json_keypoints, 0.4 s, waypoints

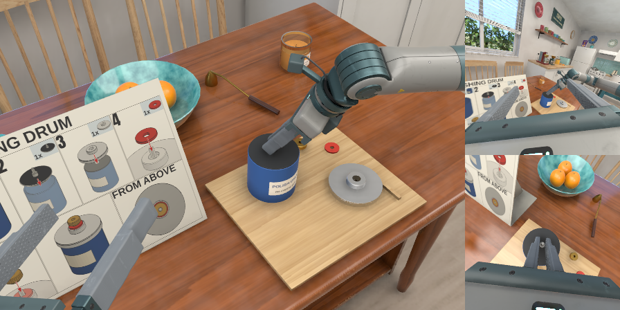R 613 -379 133, 53 7 -84, 13 -99 0, 15. L 584 54 385, 30 -95 -9, -87 -31 37, 128. Camera 284 215 786, 41 -57 -71, -82 -58 -1
{"right": {"points": [548.8, -386.7, 234.0, 610.6, -361.5, 132.8, 615.2, -396.2, 133.0]}, "left": {"points": [548.2, 168.0, 396.0, 519.5, 31.0, 412.6, 648.7, 77.1, 357.1]}}

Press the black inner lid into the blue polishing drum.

{"right": {"points": [549.8, -386.4, 241.5, 611.1, -368.3, 139.5, 613.8, -388.4, 139.5]}, "left": {"points": [548.1, 167.5, 396.6, 519.4, 30.5, 413.2, 648.7, 76.6, 358.0]}}
